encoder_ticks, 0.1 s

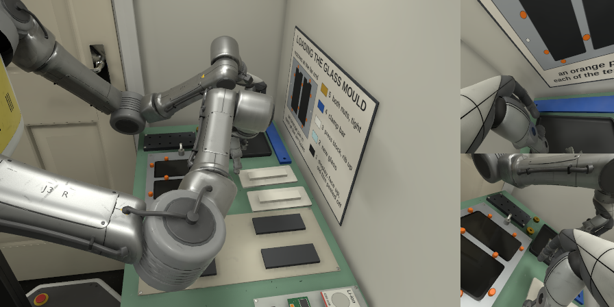R joints 64 23 -63 95 78 -60 -17, 585 120 70, 0 1 -100, -4 100 1, 48, tips 12 9 133, 16 98 136, 6 47 80, -11 43 71. L joints 31 19 -9 99 -3 -101 47, 685 338 86, 0 -1 -100, -82 -57 0, 5, tips 17 -35 122, 19 -66 124, 7 -46 80, -11 -43 71. Torso joints 720. Base. Camera 457 -594 611, 14 80 -58, 99 -15 2
2772,2313,1331,3124,2932,1363,1853,48,12,9,133,16,98,136,6,47,80,-11,43,71,2404,2267,1941,3173,2016,903,2584,5,17,-35,122,19,-66,124,7,-46,80,-11,-43,71,720,0,0,2048

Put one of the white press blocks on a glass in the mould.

2790,2286,1340,3037,2966,1364,1789,36,14,18,123,16,89,130,6,47,80,-11,43,72,2404,2267,1941,3174,2017,902,2584,5,17,-35,122,19,-66,124,7,-47,80,-11,-43,70,720,0,0,2048
